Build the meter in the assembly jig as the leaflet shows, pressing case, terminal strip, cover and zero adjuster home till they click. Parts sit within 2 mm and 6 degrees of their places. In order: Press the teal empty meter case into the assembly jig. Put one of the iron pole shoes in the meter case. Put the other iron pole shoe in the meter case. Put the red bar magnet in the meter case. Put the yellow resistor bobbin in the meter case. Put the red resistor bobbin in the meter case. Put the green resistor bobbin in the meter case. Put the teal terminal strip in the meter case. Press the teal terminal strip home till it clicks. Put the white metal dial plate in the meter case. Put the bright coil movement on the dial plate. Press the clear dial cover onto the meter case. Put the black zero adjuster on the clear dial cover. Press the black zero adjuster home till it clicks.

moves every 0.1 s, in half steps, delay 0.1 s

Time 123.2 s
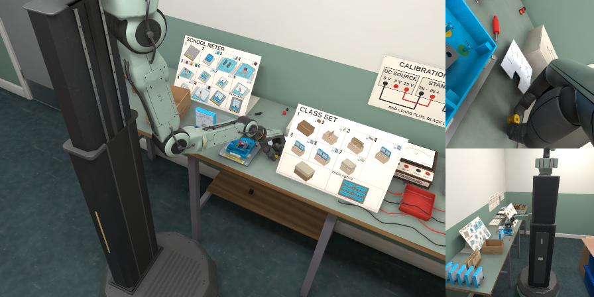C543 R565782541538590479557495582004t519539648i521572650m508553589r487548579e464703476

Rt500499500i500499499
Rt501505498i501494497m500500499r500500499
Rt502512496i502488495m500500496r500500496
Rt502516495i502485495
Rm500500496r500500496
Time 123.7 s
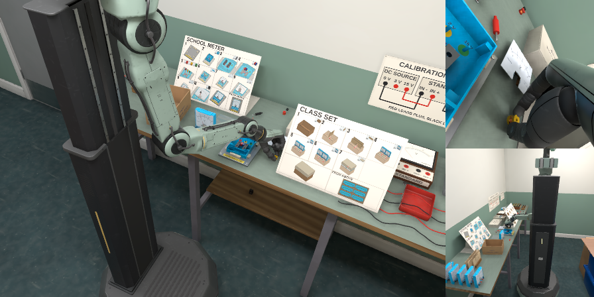C543 R565782541538590479557495582002t520540648i522569649m508553588r487548578e464703476

Rm500500496r500500497
Rm500500496r500500497
Rm500500496r500501497
Rm500500496r500501497
R500496500
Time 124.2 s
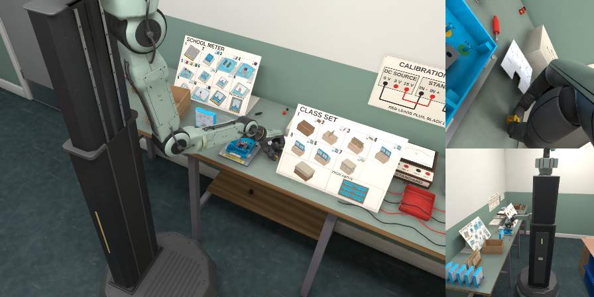C543 R565782541538590479557495582001t520540648i522569649m508553581r487549572e464703476

R500480500502504501500m500500497r500501497
R498464501501510502500
R487460509505522505500m500501497r500501498
R477462516507534506500
R469464523507540506500r500501499
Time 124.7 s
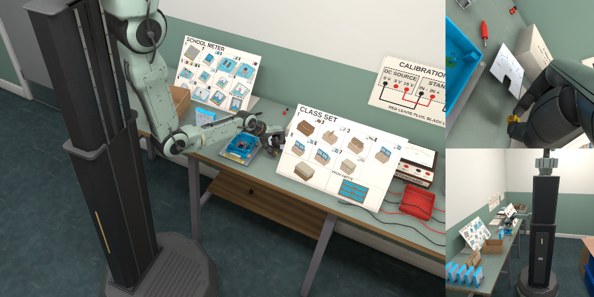C543 R563775542534591478564495577001t520541648i522569649m508553577r487550568e463703475

R462466527505542505500
R456470532502544507500
R451474536500548506500
R447478543497550503500
R443484549495548503500
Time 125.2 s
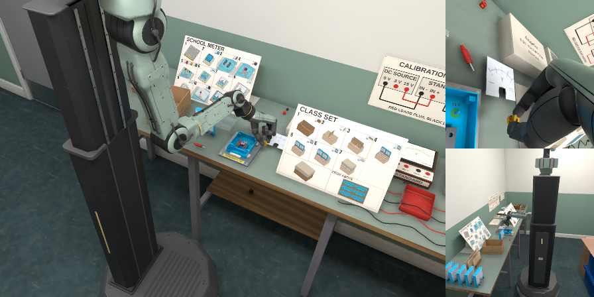C543 R551767549518594471590496544002t520541648i522569649m508554576r487551567e463703481

R443492549491548502500
R446504547487548501500
R456516540488542499500
R474528528490532497500
R486536515492524500500
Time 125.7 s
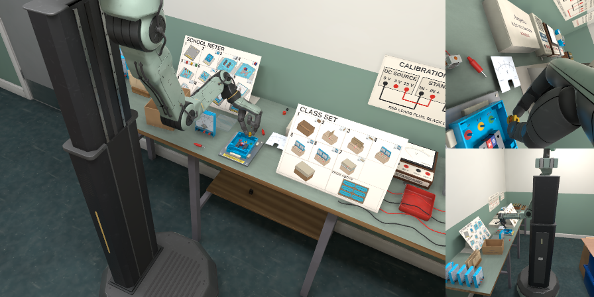C543 R536766561504591460600496500002t520541648i522569649m508554576r487551567e468696503

R493534504496512501500
R498528501
R498516499
hold
hold
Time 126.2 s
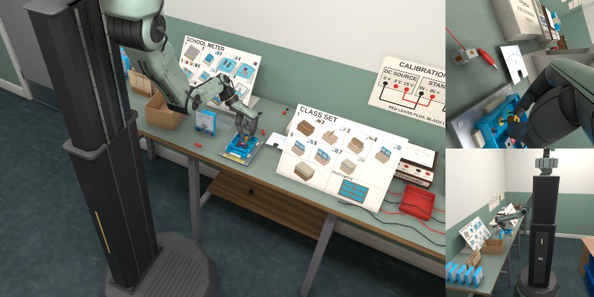C543 R534774562500590456599495490002t520541648i522569649m508554576r487551567e472691514

hold
hold
R499502502
R497504503502500499500
R499504504
R500504500
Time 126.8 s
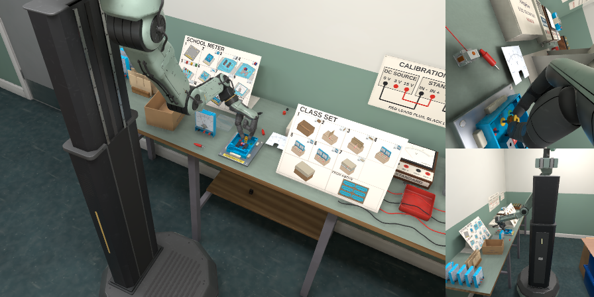C543 R534775563500590457599495490002t520541648i522569649m508554576r487551567e471691513

R500502500
R498502499
R498502499
hold
R501502498
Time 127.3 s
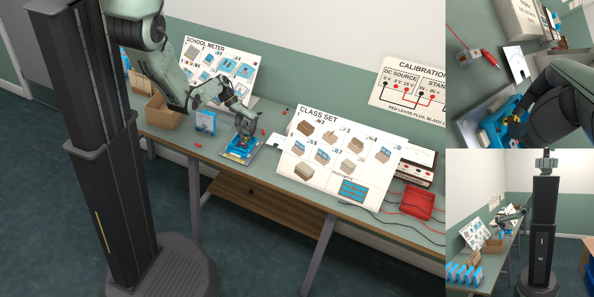C543 R533776563500590457599495490002t520541648i522569649m508554576r487551567e471690514

hold
R502500501
R501502502
R500504500
R498506499
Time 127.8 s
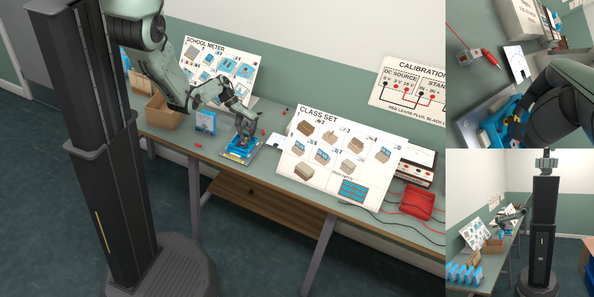C543 R534776563500590457599495490002t520541648i522569649m508554576r487551567e472690514

R498508499
R500506500
hold
hold
Rt501513496i502488496
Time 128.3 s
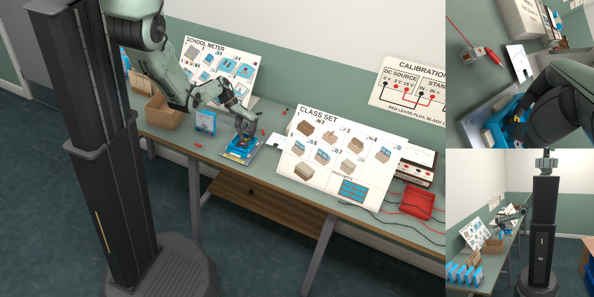C543 R533778563500590457599495490002t520541648i522569649m508554576r487551567e472690515

R500502500t501506498i501495498
Rt500499500i500500499
R500498500i500501500
R500496500
Rt500499500i500501500
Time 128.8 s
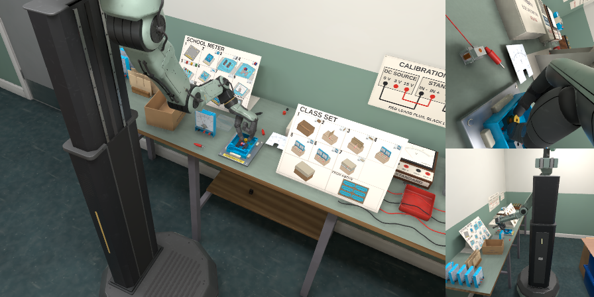C543 R533778563500590457599495490004t519539648i522570649m508554576r487551567e472690515

R500498500t500498500i500501500
R500494500i499502500
R501482498
R499472498i499503500m500499506r500498505
R498470499m500499505r500497508
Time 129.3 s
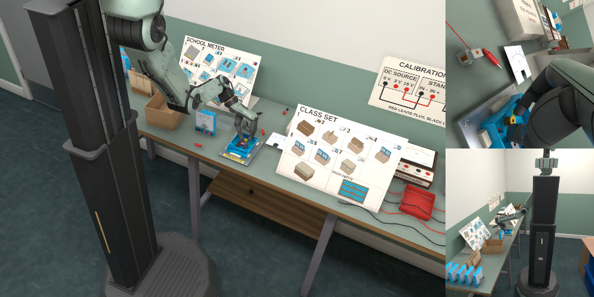C543 R534775563500590457599495490007t519537648i521573650m508554576r487551567e471691514

R500474500i499503500m500499509r500498509
R500486500t500499501m500500505r500499507
R500496500m499501505
Rm499500503r500500502
Rm500500503r500500501
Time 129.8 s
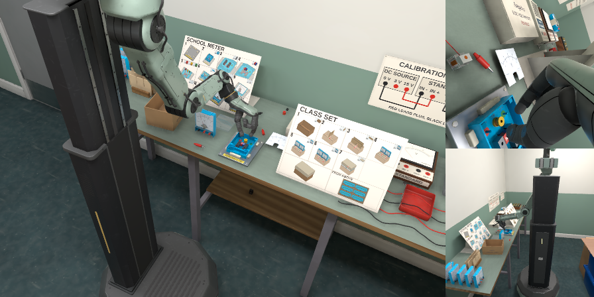C543 R533770563500590457599495490009t519536648i521576650m508553585r487548578e470692511

R500498500t501498500i500502500m500500503
R502488499507500496500t500496500i499504500r500500501
R504476499517500490500m500500502
R510462501527502485500t500498500i500502500
R518450503534502480500
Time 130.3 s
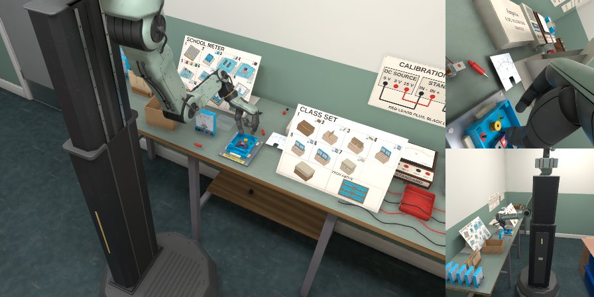C543 R534766564505594466599491489015t519532649i520580650m508553590r487548580e469694507

R526438503539500478500
R532428505542500476500
R534422505542502474500
R536418506542502474500
R536416506542500474500
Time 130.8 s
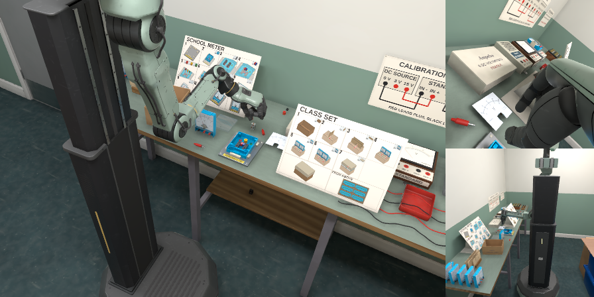C543 R543747567526597503595475481015t519532649i521580650m508553590r487548580e462701490

R536416504543500472500
R537416502543502472500
R535418501543502472500
R533422501543500472500
R531428500543500472500
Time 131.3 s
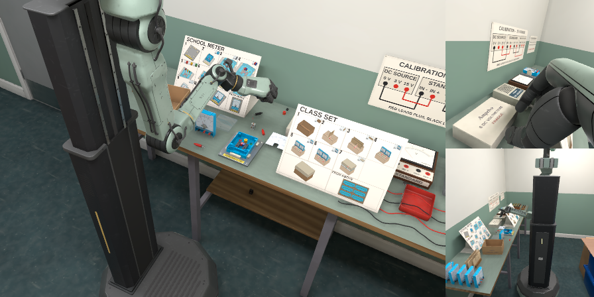C543 R553725569546581536588464469015t519532649i521580650m508553590r487548580e458703479

R525446499538500475500
R517466498531500479500
R509484498518502486500
hold
R499500502502500499500
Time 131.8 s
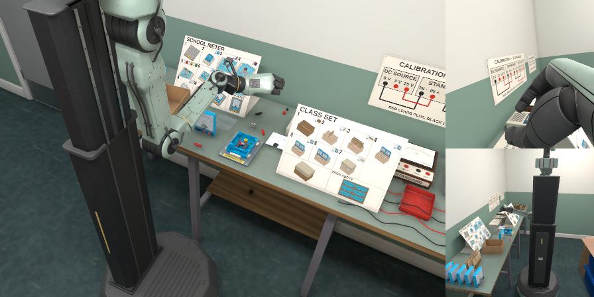C543 R559711570560556557580458457015t519532649i521580650m508553590r487548580e456704474

hold
hold
R500504500
R500512500e500512500
R500524500e500526500
R500534500e500536500
